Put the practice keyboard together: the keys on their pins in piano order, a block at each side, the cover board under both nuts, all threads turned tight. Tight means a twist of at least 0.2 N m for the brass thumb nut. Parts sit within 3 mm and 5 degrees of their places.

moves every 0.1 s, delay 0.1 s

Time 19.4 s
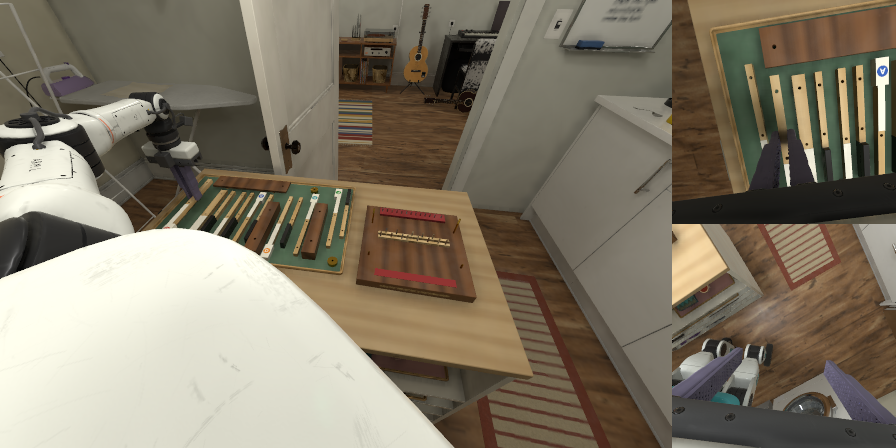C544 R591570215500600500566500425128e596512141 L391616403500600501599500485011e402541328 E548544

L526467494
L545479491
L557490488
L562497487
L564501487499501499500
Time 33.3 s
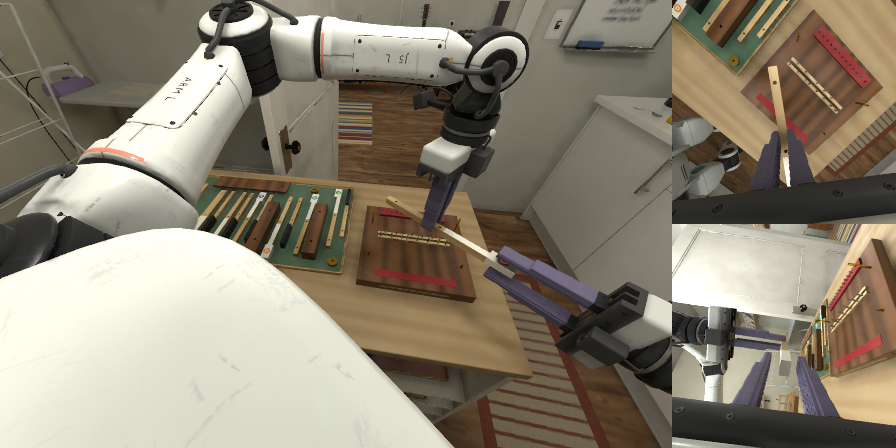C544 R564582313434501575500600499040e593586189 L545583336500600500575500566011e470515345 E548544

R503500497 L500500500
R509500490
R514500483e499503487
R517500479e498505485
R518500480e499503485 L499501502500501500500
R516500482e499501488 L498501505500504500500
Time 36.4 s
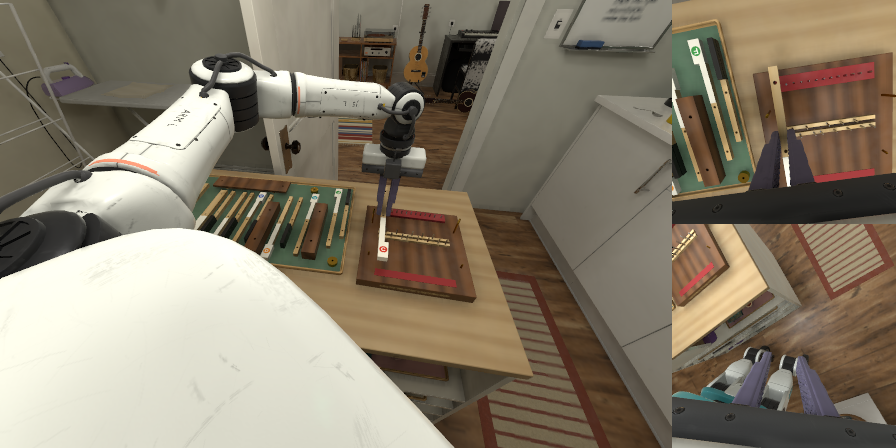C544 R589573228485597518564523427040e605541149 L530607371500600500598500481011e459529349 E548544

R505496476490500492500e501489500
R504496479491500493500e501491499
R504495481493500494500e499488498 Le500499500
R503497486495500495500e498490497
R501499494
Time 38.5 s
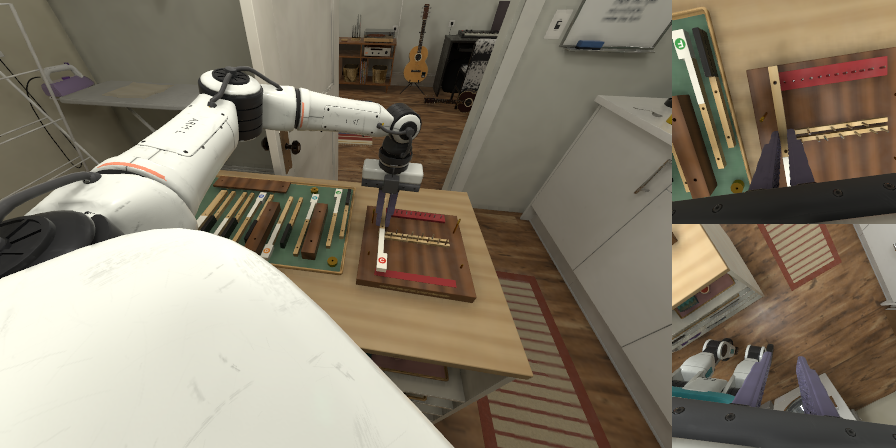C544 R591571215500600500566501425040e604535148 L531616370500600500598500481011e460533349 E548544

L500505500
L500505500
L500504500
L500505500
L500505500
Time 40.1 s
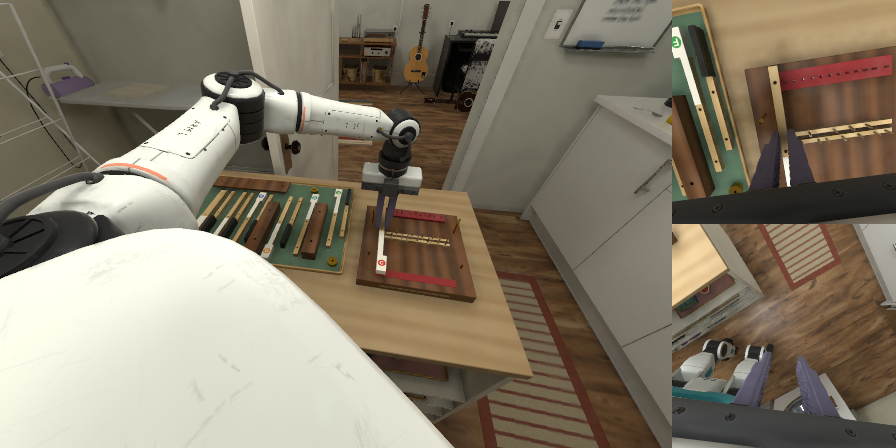C544 R591571215500600500566501425040e604535148 L531617370500600500598500481011e460533349 E548544

L500491499
L500495500
hold
hold
hold
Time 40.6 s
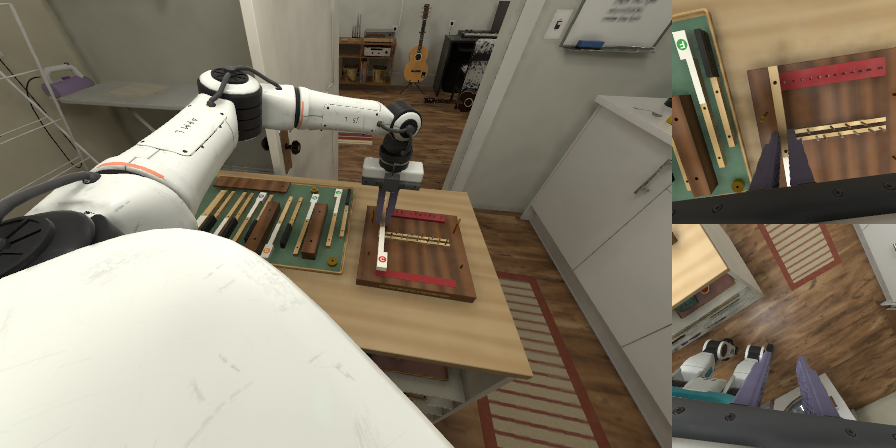C544 R591571215500600500566501425040e604535148 L531614370500600500598500481011e460533349 E548544

hold
L500502499
L500504499
L500505500
L500505500
L500506500
L500506500
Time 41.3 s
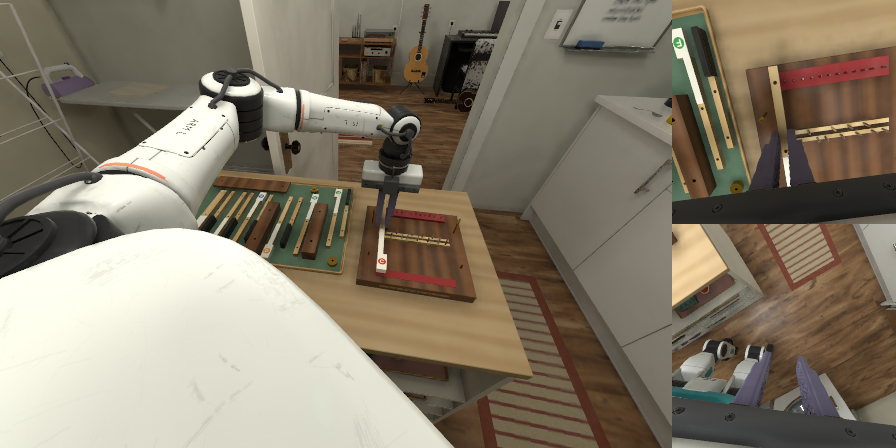C544 R591571215500600500566501425040e604535148 L531616370500600500598500481011e460533349 E548544

L500505500
L500505500
L500507500
L500501500
hold
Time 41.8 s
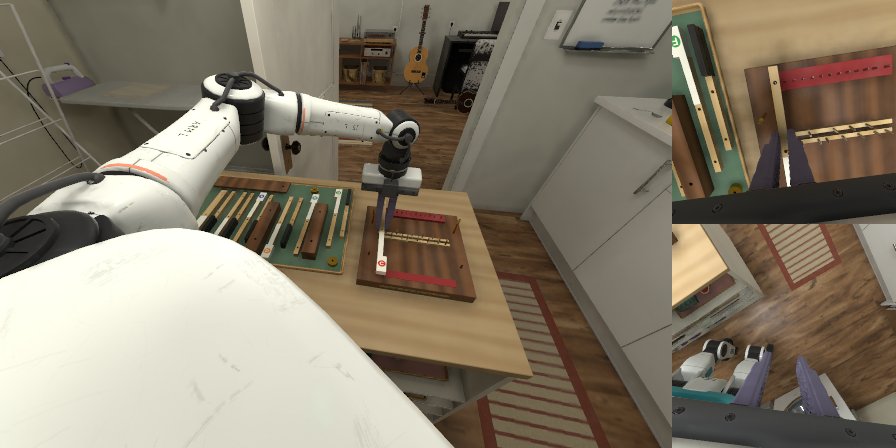C544 R591571215500600501566501425040e605535148 L531618370500600500598500481011e460534349 E548544

hold
hold
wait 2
L500500500
L500496500
L500492500
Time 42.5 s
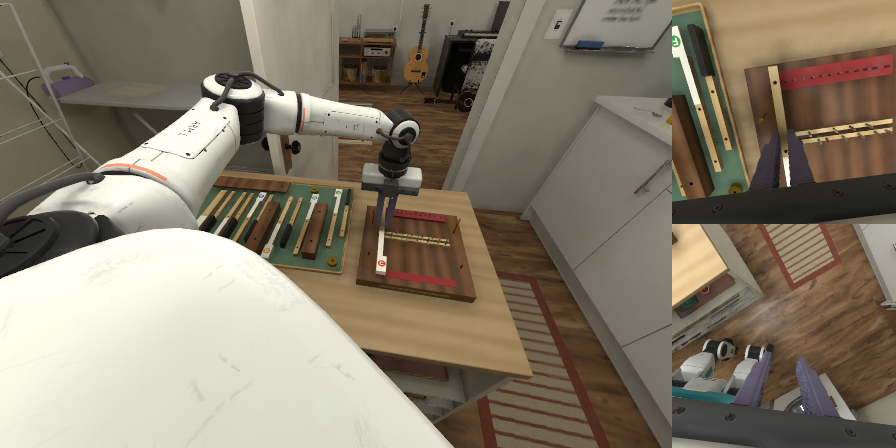C544 R591571215500600500566501425040e604535148 L531618370500600500598500481011e460534349 E548544

L500491500
L500492500
L500495500
hold
hold
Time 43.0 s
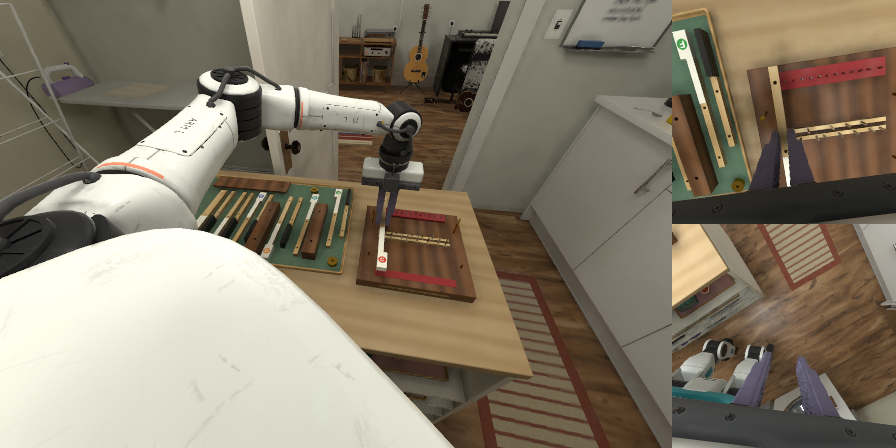C544 R591571215500600500566501425040e604535148 L530614370500600500598500481011e460533349 E548544

hold
L500502500
L500504500
L500505501
L500506501
L500506500
L500505499
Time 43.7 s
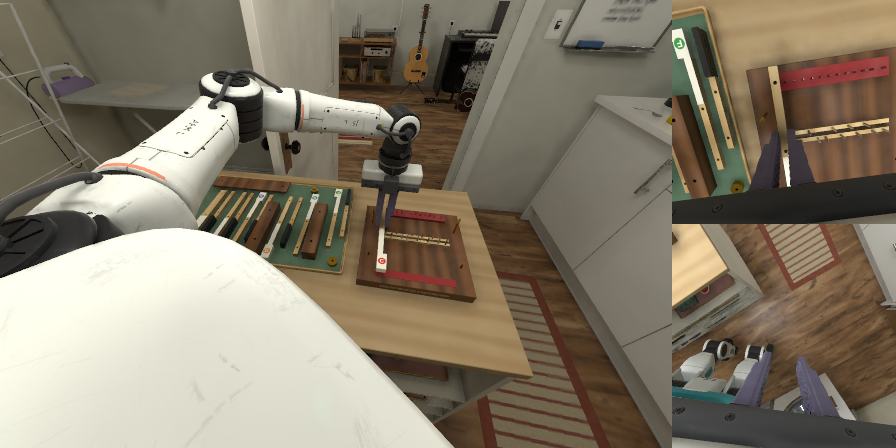C544 R591571215500600500566501425040e604535148 L530616370500600500598500481011e460534349 E548544

L500505500
L500506500
L500506500
L500501500
hold
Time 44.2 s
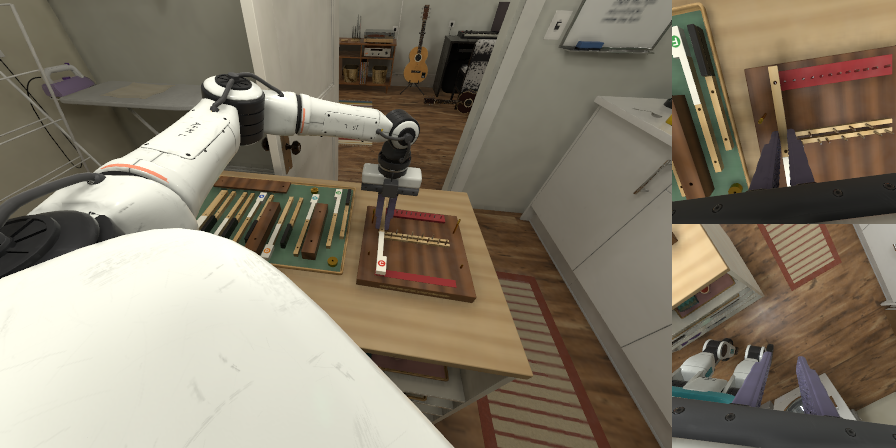C544 R591571215500600501566501425040e605535148 L531618370500600500598500481011e460535349 E548544

hold
hold
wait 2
L500495500
L500488500
L500480500
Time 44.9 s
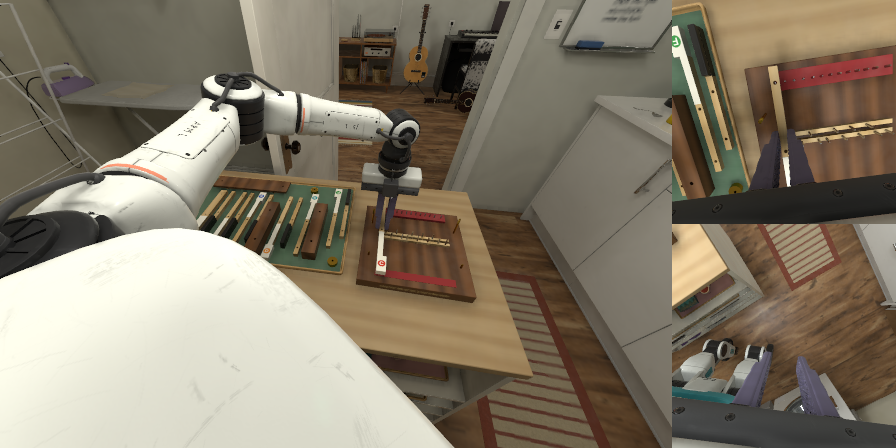C544 R591571215500600500566501425040e604535148 L531617370500600500598500481011e460533349 E548544

L498476500
L492479502
L485486503
L480496504
L479505504
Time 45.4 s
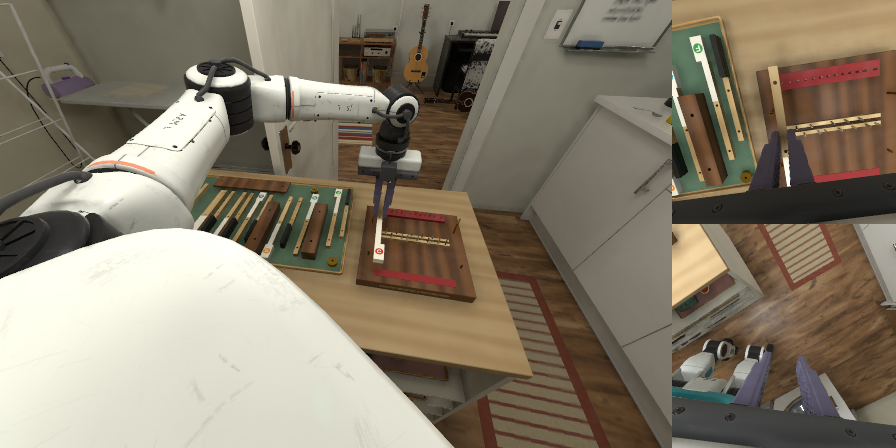C544 R591571215500600500566501425040e604535148 L526607371500600501598500481011e453530349 E548544

L486515502
L496523500499500500500
L500526500
L500524501
L500519501
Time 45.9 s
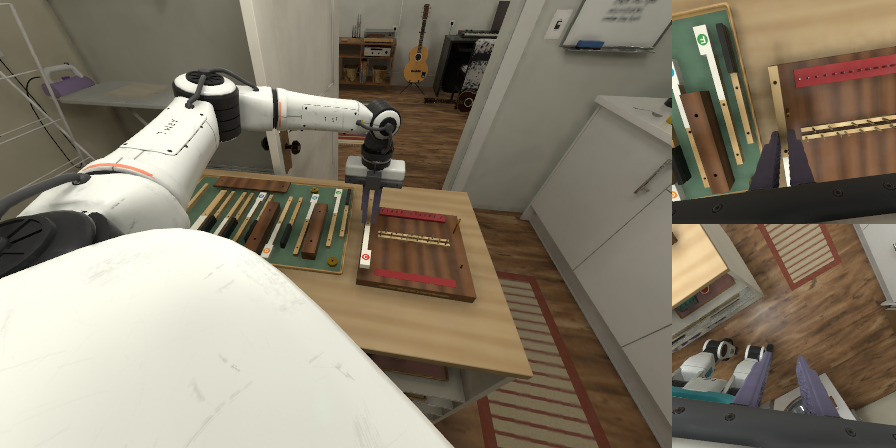C544 R591571215500600500566501425040e604535148 L521616372500600499598500481011e451534349 E548544

L500514500
L500509499
L501506500
hold
hold
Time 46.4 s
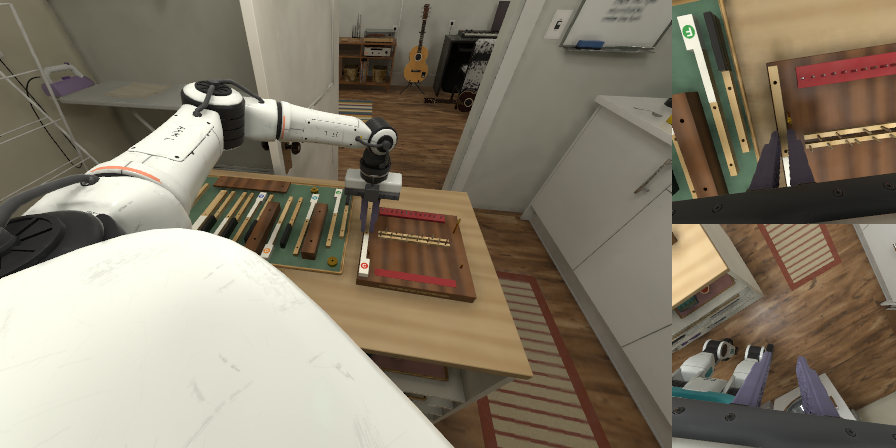C544 R591571215500600500566501425040e604535148 L521623372500600500598500481011e452537349 E548544

L500501499500500500510
L499501499500500500506
hold
hold
hold
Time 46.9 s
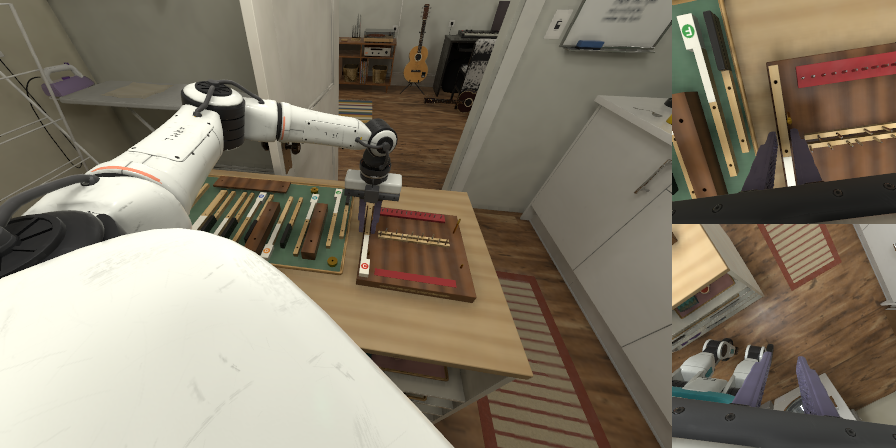C544 R591571215500600500566501425040e604535148 L521623372500600500598500481021e452537349 E548544

hold
L501500501
L501500505
L502499508
L502499509
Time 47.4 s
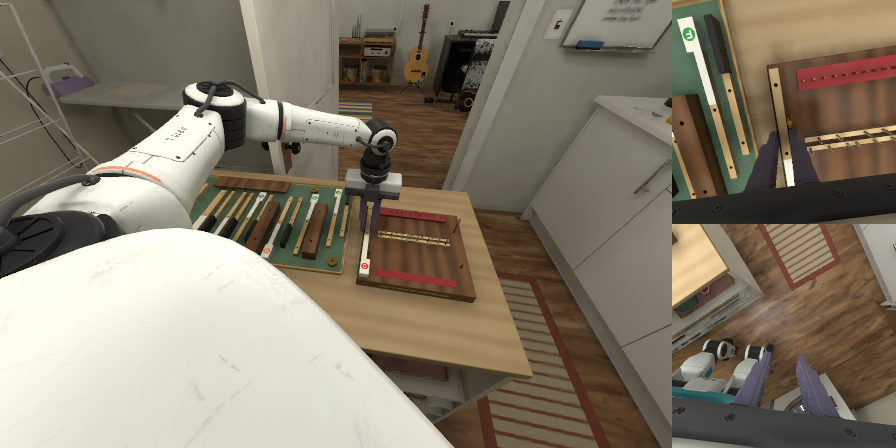C544 R591571215500600500566501425040e604535148 L521623373500600500598500481017e452537349 E548544

L501500507
L501500504
hold
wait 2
L499500500500500500483
hold
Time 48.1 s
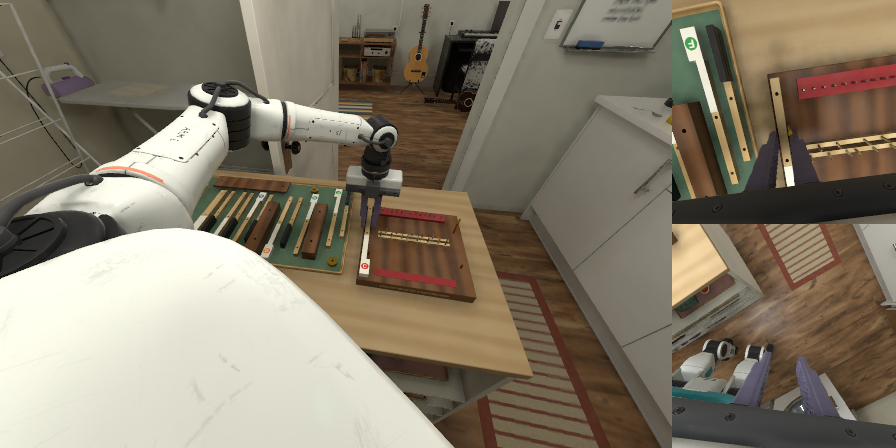C544 R591571215500600500566501425040e604535148 L522623376500600500598500481017e454537349 E548544

L500500500
hold
L500497500
L500492500
L500485500
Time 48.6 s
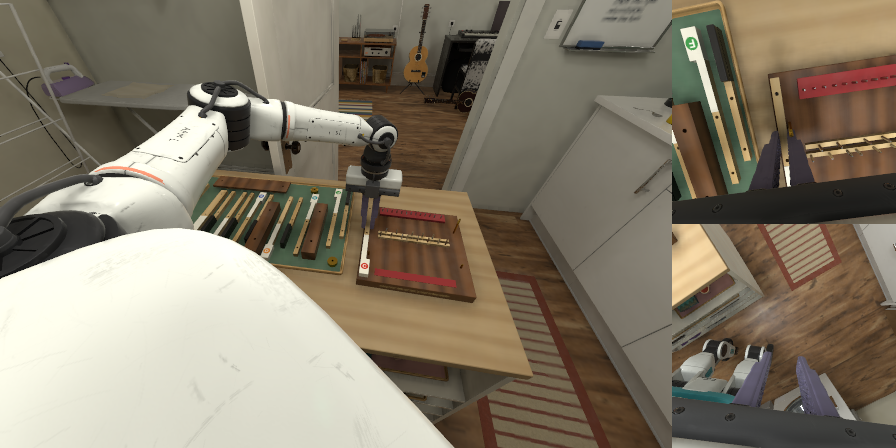C544 R591571215500600500566501425040e604535148 L522623376500600500598500481011e454537349 E548544

L500478500e499489500
L500473500e499487500
L500471500
L505476499
L515485497
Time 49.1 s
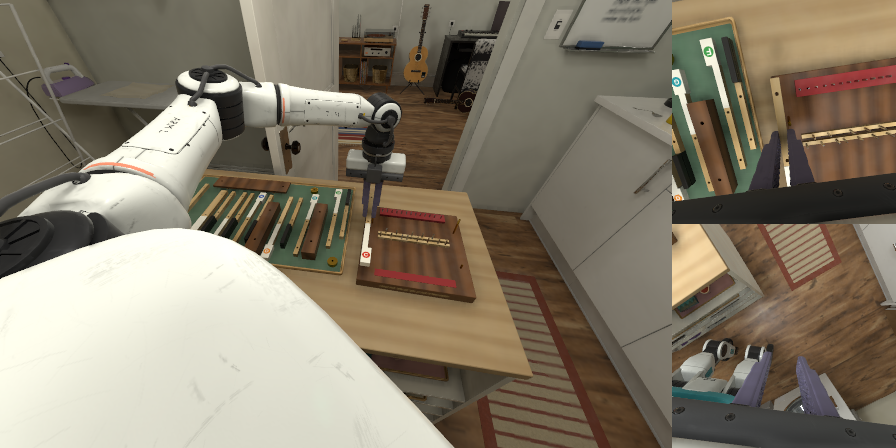C544 R591571215500600500566501425040e604535148 L522609376500600500598500481011e453531349 E548544

L521496496
L520505496
L514512498
L507518500
L502518500
